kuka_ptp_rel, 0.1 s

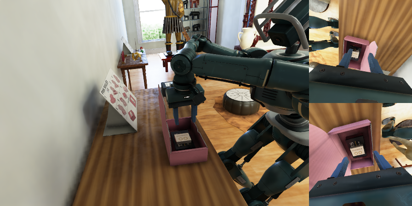R joints 115 24 -108 90 -59 71 -30, 476 -35 956, 0 25 -97, -100 0 0, 76. L joints 123 31 -114 72 -55 93 -54, 528 189 1037, -4 -10 -99, 100 -1 -4, 48. Torso joints 291. Base. Camera 659 684 1379, -6 -88 -47, -99 11 -8

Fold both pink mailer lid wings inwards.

R: PTP_REL {A1 1.14, A2 1.10, A3 0.43, A4 -2.44, A5 0.89, A6 4.01, A7 -2.32}
R: GRIP(72.6)
L: PTP_REL {A1 -0.05, A2 -0.07, A3 0.00, A4 -0.12, A5 0.01, A6 0.02, A7 -0.05}
